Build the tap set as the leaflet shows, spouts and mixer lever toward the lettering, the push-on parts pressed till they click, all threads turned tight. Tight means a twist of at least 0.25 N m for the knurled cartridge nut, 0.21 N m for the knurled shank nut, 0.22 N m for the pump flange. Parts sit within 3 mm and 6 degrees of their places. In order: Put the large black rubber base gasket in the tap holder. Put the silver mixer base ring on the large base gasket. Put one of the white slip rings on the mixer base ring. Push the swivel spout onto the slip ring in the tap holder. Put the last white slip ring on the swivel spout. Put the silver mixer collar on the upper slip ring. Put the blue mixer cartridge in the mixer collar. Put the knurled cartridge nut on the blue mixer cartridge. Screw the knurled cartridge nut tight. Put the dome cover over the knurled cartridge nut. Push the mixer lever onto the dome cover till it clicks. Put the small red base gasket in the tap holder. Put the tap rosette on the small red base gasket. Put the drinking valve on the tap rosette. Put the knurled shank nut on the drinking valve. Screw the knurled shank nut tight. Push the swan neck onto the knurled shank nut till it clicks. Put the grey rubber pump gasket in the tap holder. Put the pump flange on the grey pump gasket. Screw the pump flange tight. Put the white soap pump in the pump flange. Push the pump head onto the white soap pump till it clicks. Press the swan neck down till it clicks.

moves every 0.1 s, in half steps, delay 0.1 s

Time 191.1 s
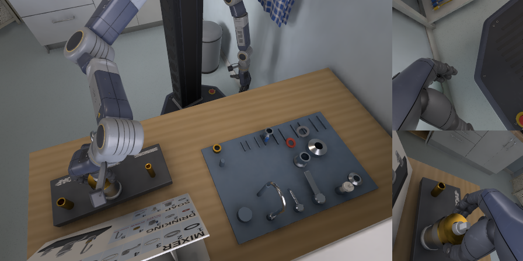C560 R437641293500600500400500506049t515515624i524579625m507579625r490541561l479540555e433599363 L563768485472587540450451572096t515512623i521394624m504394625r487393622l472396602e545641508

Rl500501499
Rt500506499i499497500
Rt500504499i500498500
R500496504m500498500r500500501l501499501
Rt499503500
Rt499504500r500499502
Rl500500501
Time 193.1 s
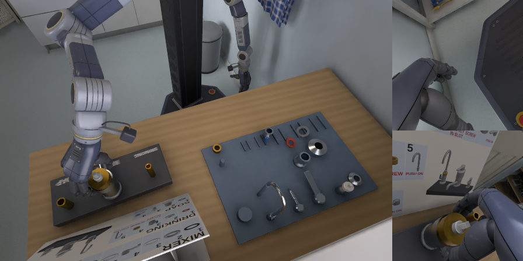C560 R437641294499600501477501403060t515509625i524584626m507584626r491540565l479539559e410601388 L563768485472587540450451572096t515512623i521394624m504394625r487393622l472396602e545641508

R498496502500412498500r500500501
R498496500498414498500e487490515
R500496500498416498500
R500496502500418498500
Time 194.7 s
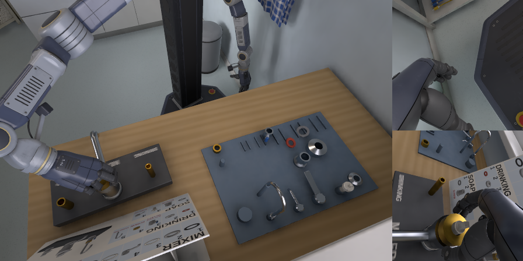C560 R437641293500600500599500485056t515511625i524581626m506581626r491540566l479539559e421590368 L563768485472587540450451572096t515512623i521394624m504394625r487393622l472396602e545641508

R500498504500528500500t500504500
R498498504500556502500m500498499e455524560
R498498504500582502500t501509499i499496499m500495498r499500498l500500498
R500496504500592500500t501515498i499493499m500492498r500500497l501500497
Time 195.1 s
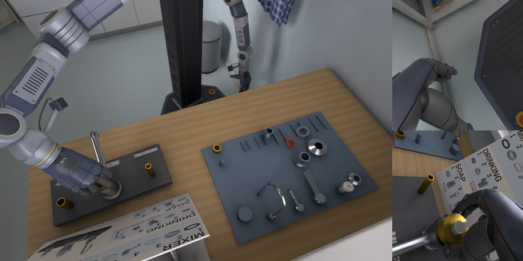C560 R437641293499600501585501447049t515515625i524579625m506579625r490540565l479539559e413596380 L563768485472587540450451572096t515512623i521394624m504394625r487393622l472396602e545641508

R500496504498592498500t501512498r500500497
R500496502498590500500t501508499i499496500m500495499r500500497l501501497
R500496502498586500500t501504500i499497500m500496499r500500497
R500496502498584500500t501502500i499498500m500497500r500500497l500500498
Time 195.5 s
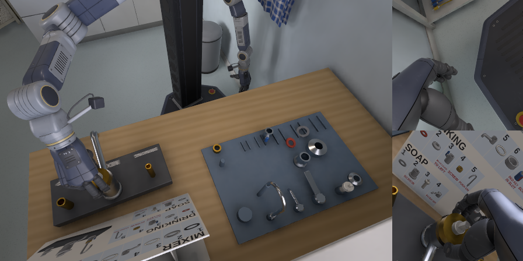C560 R437641293500600501525501403049t515515624i524579626m506579625r490540561l479540555e408600392 L563768485472587540450451572096t515512623i521394624m504394625r487393622l472396602e545641508

R500496504500584500500t501501500i500499500m500498500l500501498
R500498504500586500500t501500500r499501499l500501499
R500498502500590500500m500498499l500500501
R500498502500596500500t500501500m500497499r500501501e531502447
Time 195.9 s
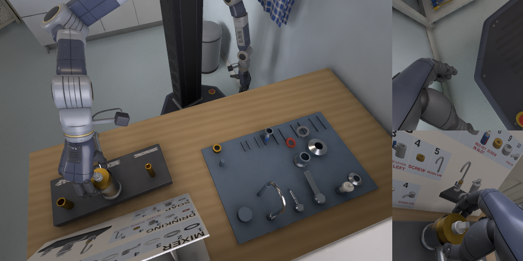C560 R437641293500600501468501405050t515514624i524579626m506579626r490541560l479541554e410601388 L563768485472587540450451572096t515512623i521394624m504394625r487393622l472396602e545641508

R500498502500598502500t500503500i499497500
R500496502500596502500t500504499m500496499r500501500
R502498502500596502500t501505499r500501498l500501498e559492426
R500498502500598502500t501507499i500495499m500495499
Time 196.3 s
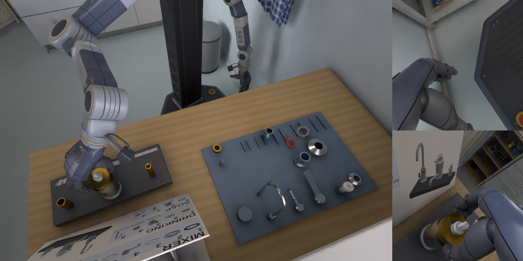C560 R437641293500600500412500452049t514514624i524578626m506578625r490542560l478540554e420601374 L563768485472587540450451572096t515512623i521394624m504394625r487393622l472396602e545641508

R500496504500598500500i500496499m500496500
R502498504502580500500t502506500m500497500e563486444
R502498504502542500500t502505500i500498500m500498500l501500500
R502496504t502504500i500498500r500500501l501500501
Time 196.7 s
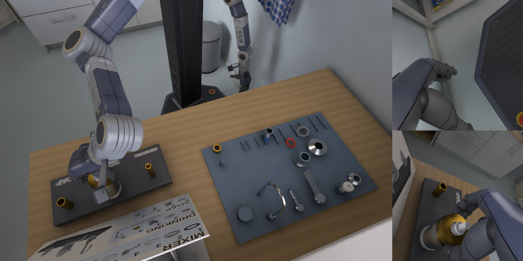C560 R437641293500600500400500505049t514514624i524578625m506577625r490542558l478541553e432599363 L563768485472587540450451572096t515512623i521394624m504394625r487393622l472396602e544641508

R502496504500502500500i500499500r500499502l500499502
Rt502503500m500498500l500499502
R502498502r500499502l500499502
Rt501501500m500499500r500500501l500500501
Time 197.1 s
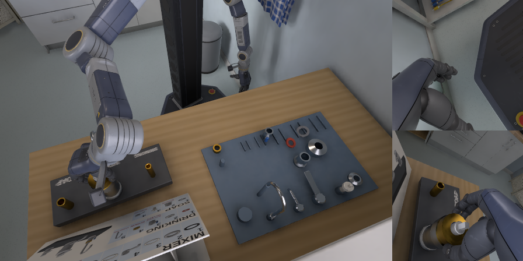C560 R437641293500600500400500506049t515514624i524579625m506578626r490541561l478540555e432599363 L563768485472587540450451572096t515512623i521394624m504394625r487393622l472396602e544641508

R500498502500498500500t500501500i500499500m500499500r500500499l500501499
R500498502500492500500t500499500i500501500m500501500
R500498502500482500500t500497500i500503500m500502500
R500498502500464500500t500496500i500504500m500504500
R500498504500436500500i500504500m500504500
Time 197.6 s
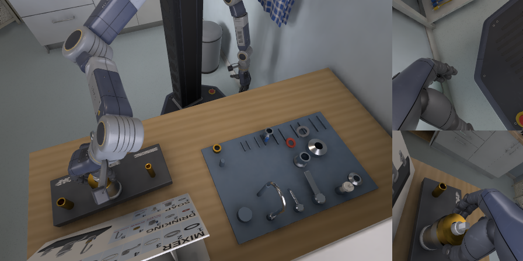C560 R437641293500600500400500495053t515512624i524581625m506580626r490541560l478541554e429600365 L563768485472587540450451572096t515512623i521394624m504394625r487393622l472396602e545641508

R500498504500414500500m500504500r500500501l500499501e435506560
R498498504500406498500r500500502l500500502
R500498504500404498500l500500502e438500570
R502498504500404500500r500500502l500500502
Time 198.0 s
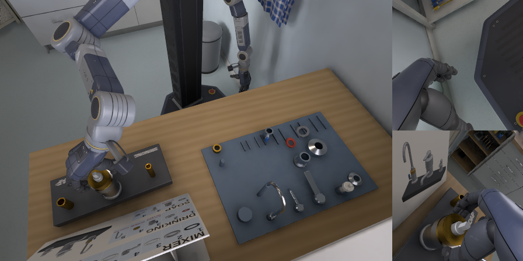C560 R437641293500600501424500435060t515509624i524584625m506584626r490541561l478540555e416601380 L563768485472587540450451572096t515512623i521394624m504394625r487393622l472396602e545641508

R500498502500406500500i499500500r500500502
R500498502500408498500l500500502e467496553
R500496502500410498500r500500502
R498496502498414498500
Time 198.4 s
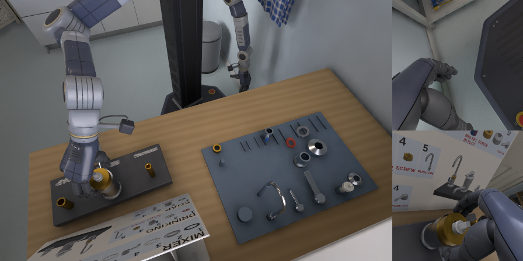C560 R437641294499600501485501401060t515509624i523584625m506584626r490541563l478540558e408600391 L563768485472587540450451572096t515512623i521394624m504394625r487393622l472396602e545641508

R498498502498416498500r500499502l501499502
R500498500500416498500
R500498500500416498500
R500498502500414498500
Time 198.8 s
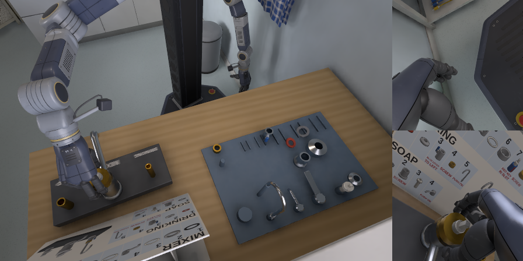C560 R437641294499600501548501412060t515509624i523584625m506584626r491540566l479539560e409599389 L563768485472587540450451572096t515512623i521394624m504394625r487393622l472396602e545641508

R500498502500408500500e528474435
R502496502500408500500
R502496500500412500500
R502498502498428500500
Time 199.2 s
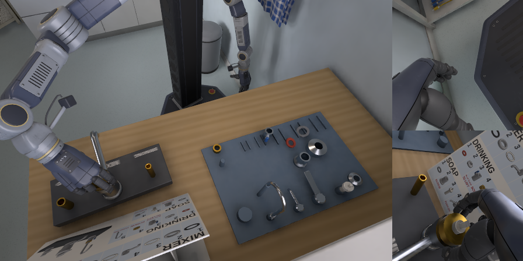C560 R437641294500600501593500463060t515509624i523584625m506584626r491540566l479539560e418593373 L563768485472587540450451572096t515512623i521394624m504394625r487393622l472396602e545641508

R500498502498462500500
R498498504
hold
hold
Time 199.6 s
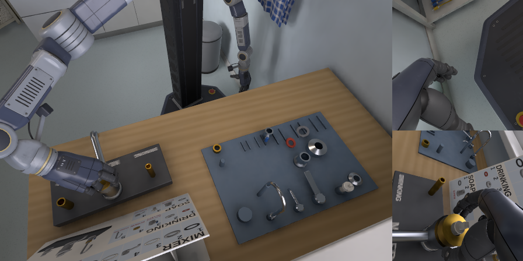C560 R437641293500600500599500487060t515509624i523584625m506584626r491540566l479539560e421590368 L563768485472587540450451572096t515512623i521394624m504394625r487393622l472396602e545641508

R500498502500502500500t500505500i500495500m500495499
R500498502500506500500
R500498502500516500500t500505500i500495500m500495500
R500498502500528500500t500504500i500498500m500498500e475512531
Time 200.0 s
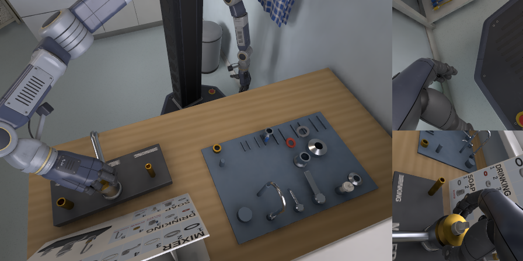C560 R437641293500600500599500483052t515513624i523579625m506580625r491540566l479539560e420591370 L563768485472587540450451572096t515512623i521394624m504394625r487393622l472396602e545641508

R500498504500556500500t501512499i500495499m500495499r500501498l500500498
R500500504500582500500t502519497i499492499m500492498r500500497
R500498504500592500500t503517497l501500497e455528581
R500498504498592500500t502512499m500493499r500500497
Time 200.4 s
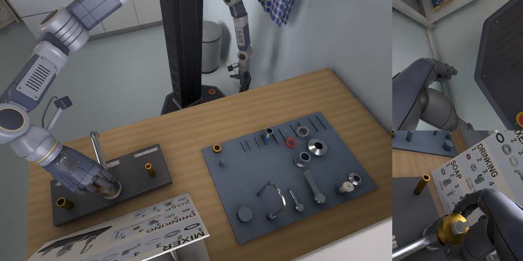C560 R437641293500600501580501439047t514516624i524578625m506579625r491540563l479539558e411597384 L563768485472587540450451572096t515512623i521394624m504394625r487393622l472396602e544641508

R502498504498588500500t502508499i500494499m500495499r500500497l501501497e481520552
R502498502500586500500t502505500i500495500m500496500
R500498502500584500500t502504500i500497500r499500497l500500498
R500498504500582502500t502503500m500497500r499501498l500500498
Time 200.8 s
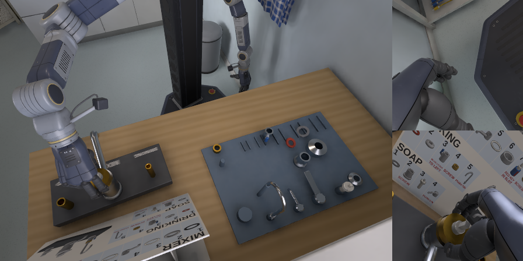C560 R437641293500600501525501403048t514516624i524578625m506579625r491540560l479540555e408600392 L563768485472587540450451572096t515512623i521394624m504394625r487393622l472396602e545641508

R500498504500586502500t502502500i499498500m500498500r499502500l500500499
R500498502500592502500r500501502l500500501e521504464
R500498502500596502500t502501500i499498500r500500503l500500502
R500498502500596502500m500498499l500500503e542500434
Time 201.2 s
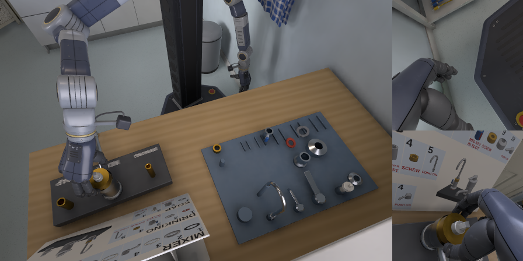C560 R437641293500600500459501409049t515515624i524579626m506579626r490541560l479540554e412601385 L563768485472587540450451572096t515512623i521394624m504394625r487393622l472396602e545641508

R500498502500596502500t501502500i499497500m500497499r500500502
R500498502502598502500t501504500i499496500r500500501e561494424
R500498504502598502500t501506499i499496499m500496499r500500499l501500499
R500498504502598502500r500500498l501500498e572486431
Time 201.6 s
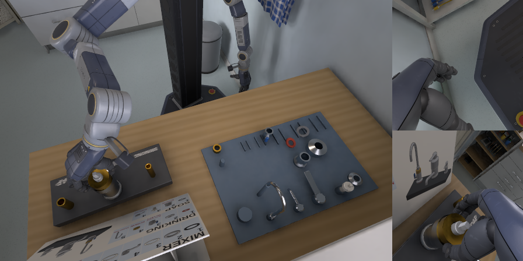C560 R437641293501600500408501460049t515515625i523578626m506579625r490541563l478540557e424601370 L563768485472587540450451572096t515512623i521394624m504394625r487393622l472396602e545641508

R500498504502582502500
R502498504500542502500t501505500i500497500m500498500
R501496506500512502500r500501499l500500499
Rm500497500
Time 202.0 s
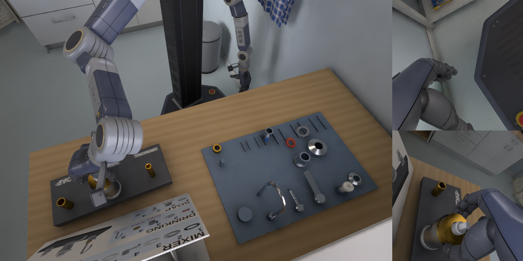C560 R437641293500600500400500506049t516515624i524579625m506578625r490541560l479540555e432599363 L563768485472587540450451572096t515512623i521394624m504394625r487393622l472396602e545641508

R500498504t500505500
Rt499504500i499498500m500498500
R500498502500498500500t500502500i500499500m500499500
R500498502500496500500t500499500i500501500m500501500
R500498504500488500500t500498500i500502500m500502500
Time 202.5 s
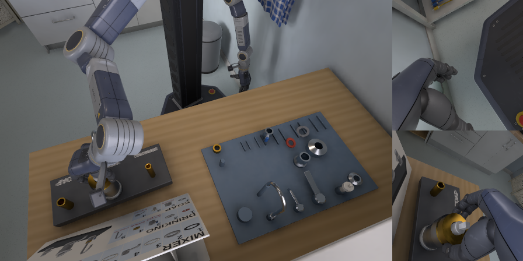C560 R437641293500600501400500505049t516514625i524579626m506578626r490542560l479540554e432599363 L563768485472587540450451572096t515512623i521394624m504394625r487393622l472396602e545641508

R500498504500476500500t500497500i500503500m500503500
R500498502500450500500t500496500i500504500m500504500
R500498502500422500500m500504500r500500502l500500502e441506552
R500498504500408500500
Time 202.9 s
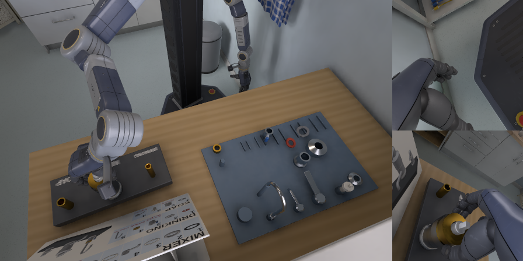C560 R437641293500600501403500476057t516511625i524583626m506582626r490542560l479540554e424600370 L563768485472587540450451572096t515512623i521394624m504394625r487393622l472396602e545641508

R500498504500404498500t499499500r500500503l500500503e434504570
R500498502500404498500
R500496502498404498500r500500502l500500502e452500569
R502496502498406498500r500500502
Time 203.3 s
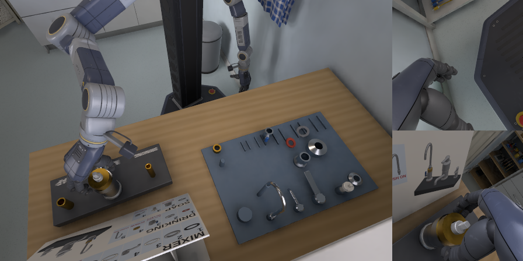C560 R437642294499600501444501417060t515509625i524584626m506584626r490542563l478540557e412601385 L563768485472587540450451572096t515512623i521394624m504394625r487393622l472396602e545641508

R500496502498408498500
R500498502500412498500t500501500r500499501l501500501e479490530
R498496502500416498500
R498496500498416498500r500499501l500499501
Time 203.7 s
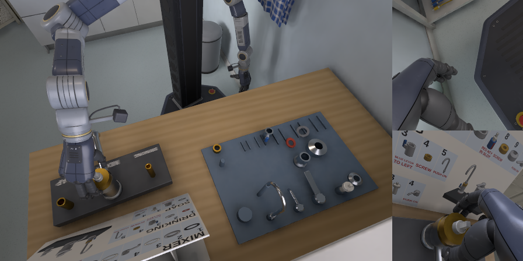C560 R437642294499600501510501401060t515509625i524584626m506584626r490541565l479540559e407599392 L563768485472587540450451572096t515512623i521394624m504394625r487393622l472396602e545641508

R500496500498416498500l500499501
R502498502500416500500
R500498502500412500500
R500498500500408500500e535472428
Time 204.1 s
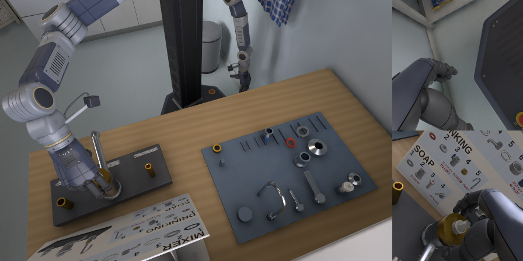C560 R437641294499600501568501427059t515510625i524584626m506584626r490540566l479539560e411598385 L563768485472587540450451572096t515512623i521394624m504394625r487393622l472396602e545641508

R502498500500410500500
R502498502500416500500
R500498504500444500500
R500496502498478500500
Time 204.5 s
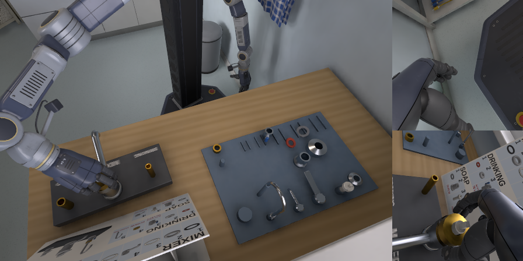C560 R437641293500600500599500485059t515510625i524584626m506584626r490540566l479539560e421590368 L563768485472587540450451572096t515512623i521394624m504394625r487393622l472396602e545641508

hold
hold
R498500504500504500500t500502500i500498500m500497500
R500500502500506500500t500504500i500495500m500495500
